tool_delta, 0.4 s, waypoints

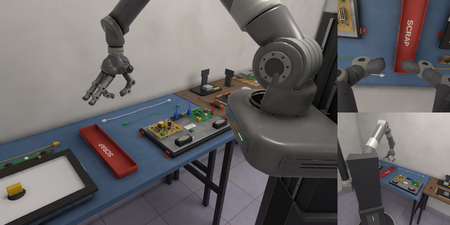R -205 401 902, -4 100 -4, -74 -5 -67, 27, tips 0 -26 158, 30 125 156, 0 24 160, -30 122 159. Base. Camera 1447, 1 46 89, 100 -3 0

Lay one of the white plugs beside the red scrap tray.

R500500501500500501499t500500500i500500500m500500500r500503498 B601493421
